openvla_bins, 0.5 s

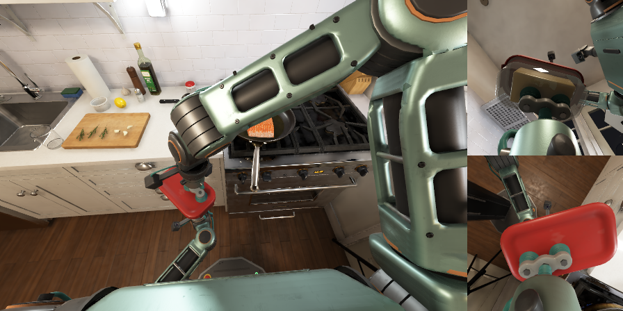R -106 99 464, -15 64 75, -74 -57 34, 0. L -128 132 516, 0 -62 -79, 76 52 -40, 0. Camera 1552, 0 -61 -79

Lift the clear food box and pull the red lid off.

128 128 129 128 129 127 255 128 128 128 128 128 128 0
